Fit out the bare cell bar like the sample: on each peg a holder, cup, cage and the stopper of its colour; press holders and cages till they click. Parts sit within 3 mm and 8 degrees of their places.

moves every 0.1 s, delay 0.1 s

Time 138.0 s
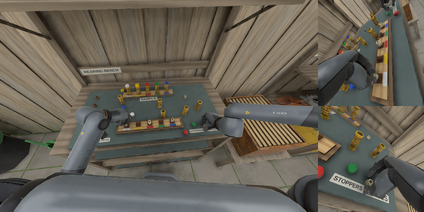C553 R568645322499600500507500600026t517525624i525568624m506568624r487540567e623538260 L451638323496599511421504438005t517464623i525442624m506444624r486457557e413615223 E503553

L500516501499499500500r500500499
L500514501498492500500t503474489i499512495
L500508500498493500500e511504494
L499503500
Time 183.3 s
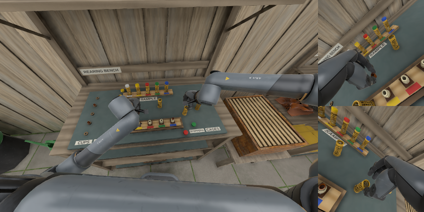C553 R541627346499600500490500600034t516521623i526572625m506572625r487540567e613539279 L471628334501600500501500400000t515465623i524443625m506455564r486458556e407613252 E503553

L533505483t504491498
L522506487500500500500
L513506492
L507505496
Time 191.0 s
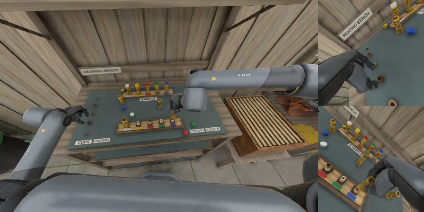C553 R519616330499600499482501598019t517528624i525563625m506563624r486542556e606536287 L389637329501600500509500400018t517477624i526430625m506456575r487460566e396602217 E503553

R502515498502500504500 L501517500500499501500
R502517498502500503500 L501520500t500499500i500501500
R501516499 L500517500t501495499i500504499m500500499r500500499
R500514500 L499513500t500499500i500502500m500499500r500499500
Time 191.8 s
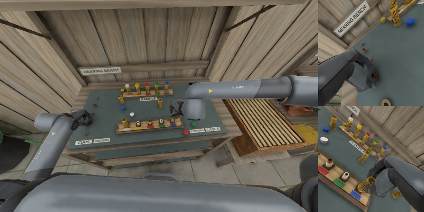C553 R520627329495600501482498598019t517528623i525563625m506563624r486542556e607543287 L389647329500600500510500401007t517470623i525437624m506456574r487459566e399604216 E503553

R500507500
R500504500 L500500500
hold
Rt500509498i500494498m500496499r500501500
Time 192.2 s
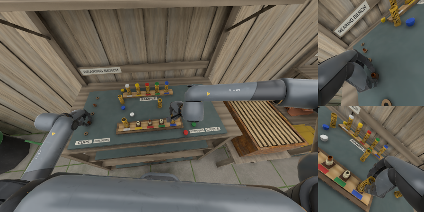C553 R520630329495600501482498598019t517528623i525563625m506563624r486542556e606544288 L389647329500600500510500401010t517472623i525435625m506456575r487459567e399604216 E503553

hold
Rt500507499i500496499m500497500 Lt500498500i500502500
Rt500502500i500499500m500499500r500499500 Lt500496500i500504500
Rt501500500i500501500m500500499 Lt500496500i500505500
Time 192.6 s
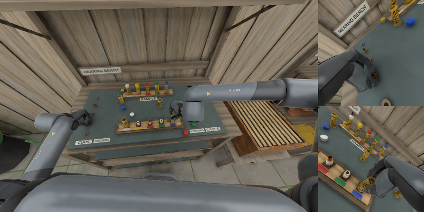C553 R520630329495600501482498598019t516527624i525563625m506563625r486543556e606544288 L389647329500600500510500401010t517472623i525435625m506456575r487459567e399604216 E503553

Rt501499500i500502500m500501499 Lt500496500i500505500
Rt500498500i500502500m500502500 Lt500497500i500505500
Rt500498500i500503500m500503500 Lt500497500i500501500
Rt500495500i501507500m500507500r500500502 Lt500496500i500499500
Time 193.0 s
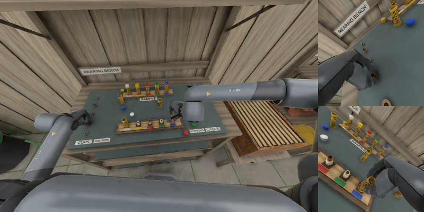C553 R520630329495600501482498598022t517526624i525565625m506565624r487542556e606544288 L389647329500600500510500401003t517468623i525441625m506456575r487459567e399604216 E503553

Rt500494500i501508500m500508500r500499505 Lt500496500
Rr500498506 Lt500499500i500504499
Rt500498500r500498506 Lt500496499i499509498m500500498r500500498
Rr500499505 Lt501493497i499512496m500500497r500500497
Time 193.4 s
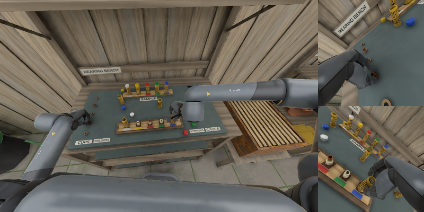C553 R520630329495600501482498598036t516520624i526573625m506573624r487541561e606544288 L389647329500600500510500401001t517465624i525440625m506456575r487459567e399604216 E503553

Rr500500504 Lt501492497
Lt502490497m500500497r500500497
Lm500500497r500500497
Lm500500497r500500497
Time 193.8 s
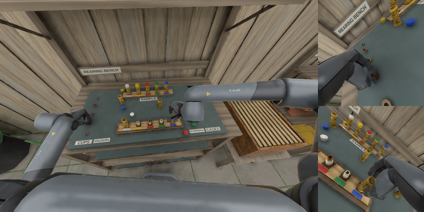C553 R520630329495600501482498598037t516520624i526574625m506573624r487540566e606544288 L389647329500600500510500401000t515466623i524444624m506456572r487459564e399604216 E503553

hold
Li499509497m500500497r500500497
hold
hold
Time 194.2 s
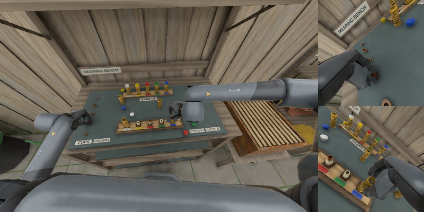C553 R520630329495600501482498598037t516520624i526574625m506573624r487540566e606544288 L389647329500600500510500401000t515465623i524443624m506456569r487459561e399604216 E503553

Lt503491497m500500497r500499498
L500500500
L500497500t503493498i499506498m500500497
R500500500500501500500 L501493500t503496499i500504499m500499500r500499500
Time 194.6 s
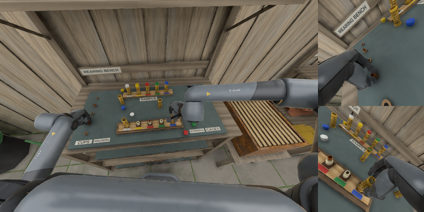C553 R520630329495600501482498598037t516520624i526574625m506573624r487540566e606544288 L389647329500600500510500401000t516465623i524443625m506456565r487459558e399604216 E503553

L502485502m500500502r500500502
R500499500 L505477506m500500503
R500491500 L515473519500501499500m500501503r500501502
R500484499 L523474531
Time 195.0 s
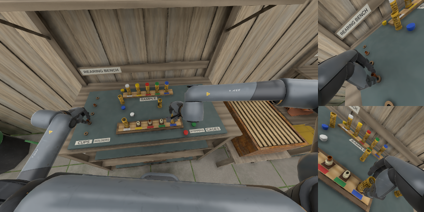C553 R520630329495600501483498598037t516520624i526574625m506573624r487540566e606544288 L390641330500600500510500401000t517466623i524442625m506456566r487458559e397603218 E503553

R501483495500500499500 L524480532500501500500
R502487489499500498500 L521488526
R502494485499500498500 L519491522
R502500484499500498500 L518491522
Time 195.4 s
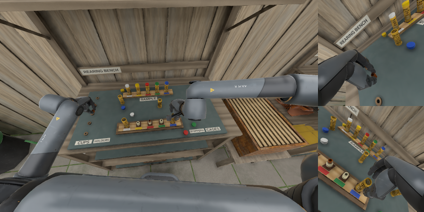C553 R520624326496600501483499599037t516520624i526574625m506573624r487540566e608541286 L400632342501600500509500400000t517466623i524442625m506456568r487459560e395604231 E503553

R501504490 L519492522500501500500
R501507497 L519494522
R501510500500498499500 L519495522
R501512500500496499500e500502501 L521494523
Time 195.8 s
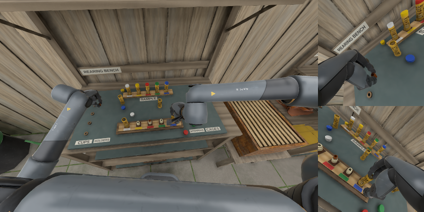C553 R521625322498600500483500599037t516520624i526573625m506573624r487540566e608541286 L408629352500600499508499400000t517466623i524442625m506456568r487459560e395605243 E503553

R503515499499493499500m500502501e501502499 L528493528501501500500
R504518499498493499500i500502501e503503498 L536492534
R504518500497501500500m500504502 L540493535500501500500
R502515499496509500500i500503501m500506502 L541494532500502500500
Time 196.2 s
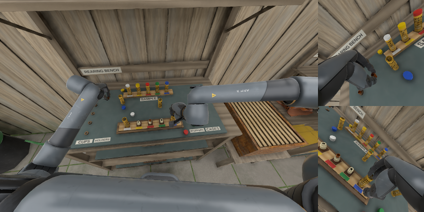C553 R521626324498600503474497597035t516520624i526572624m506570623r487540566e609541287 L420626364500600500507500400000t517466623i524442625m506456568r487459560e399606258 E503553

R501507499m500506503 L540496526
R501498500495503498500i500504502m500506503 L540496521500501499500
R498489504m500506503 L541496514
R494483511498499499500 L540496505500501500500
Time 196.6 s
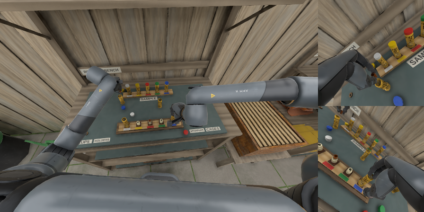C553 R521625323498600501482499598037t516520624i526574625m506574625r487540566e608541286 L438623374501600500505500400000t517466623i524442625m506456568r487459560e407605271 E503553

R487484523499498500500i500499499m500499499 L532498490
R480489536500497500500i500498499m500497498 L524499477501501500500
R475494543500497500500 L520500472t500495499r500500501
R475499545500497500500 L519500471500501499500i499506498
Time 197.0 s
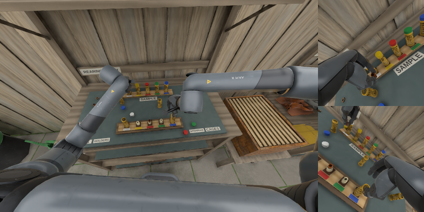C553 R515619332499600499480500598039t516520624i526574625m506576625r487540566e603539291 L452622371500600500504500400000t517466623i524442625m506456568r487459560e411607273 E503553

R476503545500497500500m500499500 L517501465499501500500t501494499i500507498m500500499r500499500e497507481
R478506543501497500500 L516501458t502493498i499508497r500499498e495507476
R481509537501497501500 L515502454t502492498m500499498
R484513529 L514501454500501500500t502491498i499508497m500499498r500499498
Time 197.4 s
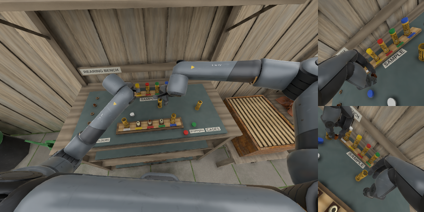C553 R505620351499600499476501597038t516520624i526574625m506574625r487540566e592542299 L459622355501600500503500400000t516466623i524443625m506456567r487458560e411611264 E503553

R490515519501499500500 L514501454t502490497i499509497m500500498r500499498
R495515511501499500500 L514503454499501500500m500500498
R498510505 L513511455
L511519459499501500500r500500499
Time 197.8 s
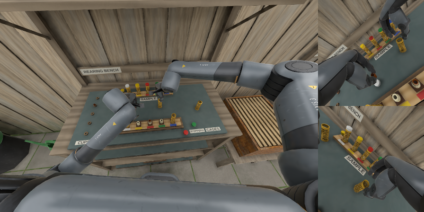C553 R500626361499600499473501596038t516520624i526574625m506574625r487540566e585547303 L466623336501600501502501400000t516465623i524443625m506456565r486457557e410614252 E503553

L507519475
L502515491e495498490
L500511500
L500507502
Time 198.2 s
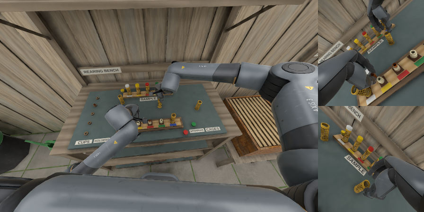C553 R500627361499600500473500596038t516520624i526574625m506574625r487540566e584548304 L468629325501600500501500400000t516465623i524443625m506455564r486457557e407614242 E503553

hold
L500500499
hold
hold
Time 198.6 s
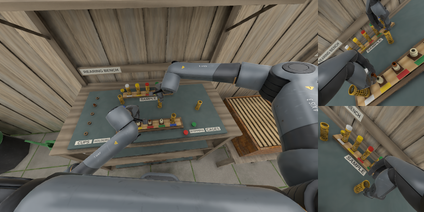C553 R500627361499600500473500596038t516520624i526574625m506574625r487540566e584548304 L468631325501600500501500400000t516465623i524443625m506455564r486457556e407614241 E503553

R500505500t500501500 L499504500
R500511500t501505499i500498499m500498499r500500499 L498507500t504491497m500500499
R500515500t500501500i500498500m500498500r500500501 L499507500
R500515500i500499500 L500506500
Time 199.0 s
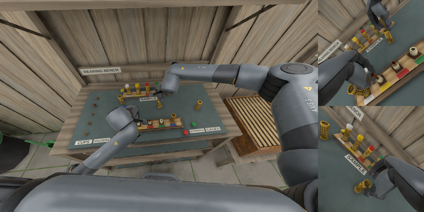C553 R500629361499600499473500596036t517521624i526573625m506574624r487540566e584549304 L468633324501600500501500400000t516465623i524443625m506455564r486457556e407614240 E503553

R500512500t500499500r500500501 L500505500
R500508500 L500504500
R500504500 L500504500
L500504499
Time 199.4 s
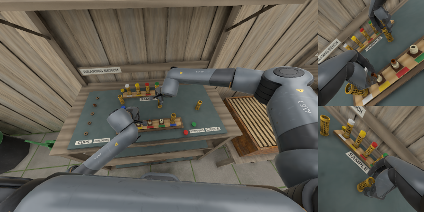C553 R500634361499600499473500596034t517521624i526572625m506572625r487540567e583551304 L468635325501600500501500400000t517465623i524443625m506455563r486457556e407614239 E503553

hold
hold
L500502500t502492498
L500503500t502496499i500506498m500500501
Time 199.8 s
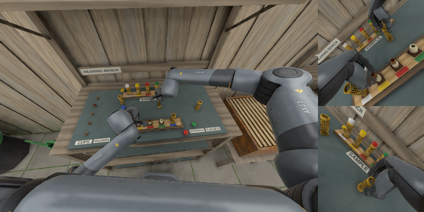C553 R500634361499600500473500596034t517521623i526572625m506572625r487540567e583552304 L468636324501600500501500400000t517465623i524443625m506455563r486457556e406614238 E503553

L500503500t502497499i500505498m500500503r500501502
L500502500m500500504r500501503
Lr500501503
Lt501495499m500500502r500501502
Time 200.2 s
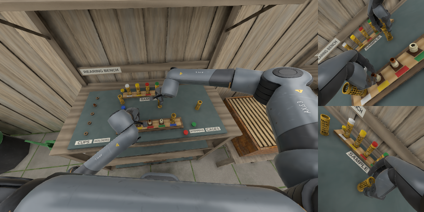C553 R500634361499600500473500596034t517521623i526572625m506572625r487540567e583551304 L468637325501600500501500400001t517467623i524443625m506456566r487458558e406614238 E503553

hold
hold
Lt501498500i500502500
L500501499500499500500t501500500i500501500
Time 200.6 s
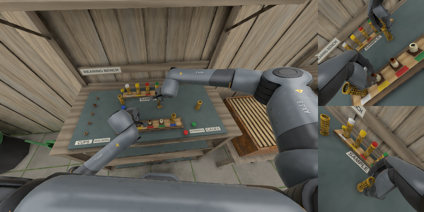C553 R500634361499600500473500596034t517521623i526572625m506572625r487540567e583551304 L468637325501600500501500400001t517466623i524443625m506456568r487459560e406614238 E503553

Lt500501500i500499500
L500499500t500502500i500499500
L500489500t500503500i500498500
L500477501t500503500i500497500
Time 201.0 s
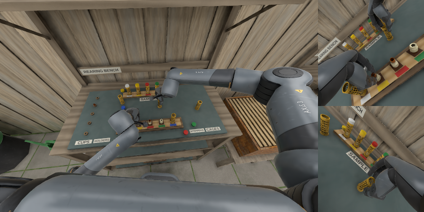C553 R500634361499600500473500596034t517521623i526572625m506572625r487540567e583552304 L468637324501600500502500400003t517468624i525441625m506456568r487459560e407614238 E503553

L501467505t500508500i501490500m500500502r500500502
L502465513i501490500m500501505r500501504
L504475531t500506500r500501505
L505488548499499500500m500500504
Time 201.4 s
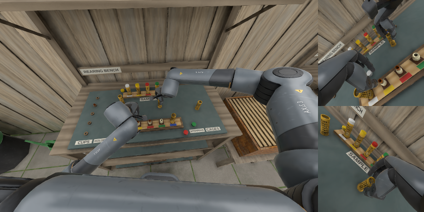C553 R500634361499600500473500596034t517521623i526572625m506572625r487540567e583552304 L468625327501600500502500400014t517475624i525433625m506456570r487459562e409615246 E503553

L505494557m500500503r500500503e514494548
L504495558
L504495557
L504495556
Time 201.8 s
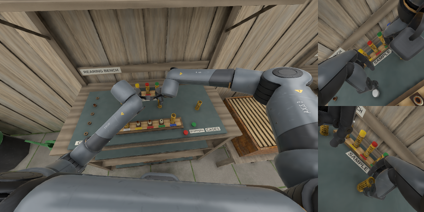C553 R500635361499600500473500596034t517521623i526572625m506572625r487540567e583552304 L470621349501600499503499400018t517477624i526430625m506456575r487460566e416613265 E503553

L505494556
L502494554501499500500
L487494539
L470493522502499500500
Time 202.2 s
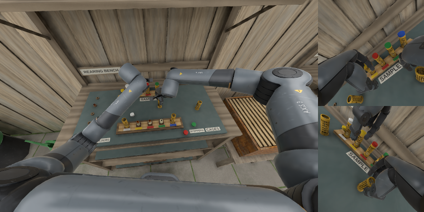C553 R500635361499600500473500596034t517521623i526572625m506572625r487540567e583552304 L472619373501600498503498400018t517477624i526430625m506456575r487460567e423607283 E503553

L461493512
L459494508501499500500
L459497505
L460499503500499500500e479496491
